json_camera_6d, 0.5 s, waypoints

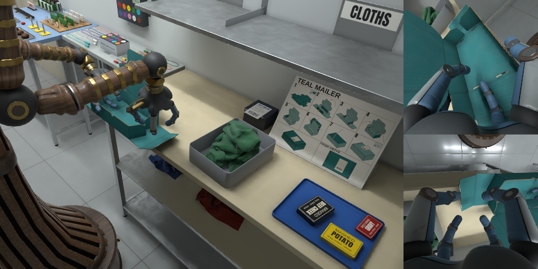R -180 -50 1237, -10 61 79, -1 -79 61, 76, tips 0 -48 179, 48 0 178, 0 48 179, -47 0 179. L -401 -164 1509, 65 75 -8, -61 46 -64, 166, tips 0 107 177, 15 0 179, -1 -79 180, -46 0 178. Base. Camera 1733, 4 -79 -61
{"right": {"position": [-0.180, -0.050, 1.237], "rotation": [-0.995, -0.059, -0.085, -0.006, -0.790, 0.612], "gripper": 0.076, "thumb": [0.000, -0.048, 0.179], "index": [0.048, 0.000, 0.178], "middle": [0.000, 0.048, 0.179], "ring": [-0.047, 0.000, 0.179]}, "left": {"position": [-0.401, -0.164, 1.509], "rotation": [0.444, -0.468, -0.764, -0.613, 0.463, -0.640], "gripper": 0.166, "thumb": [0.000, 0.107, 0.177], "index": [0.015, 0.000, 0.179], "middle": [-0.001, -0.079, 0.180], "ring": [-0.046, 0.000, 0.178]}, "base": [0.000, 0.000, 0.000]}

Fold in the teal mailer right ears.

{"right": {"position": [-0.168, -0.026, 1.283], "rotation": [-0.987, -0.083, -0.138, 0.000, -0.855, 0.518], "gripper": 0.076, "thumb": [0.000, -0.048, 0.178], "index": [0.048, 0.000, 0.178], "middle": [0.000, 0.048, 0.179], "ring": [-0.048, 0.000, 0.179]}, "left": {"position": [-0.402, -0.160, 1.510], "rotation": [0.432, -0.484, -0.761, -0.613, 0.461, -0.641], "gripper": 0.151, "thumb": [0.000, 0.105, 0.178], "index": [0.015, 0.000, 0.178], "middle": [-0.001, -0.074, 0.180], "ring": [-0.063, -0.001, 0.180]}, "base": [0.000, 0.000, 0.000]}
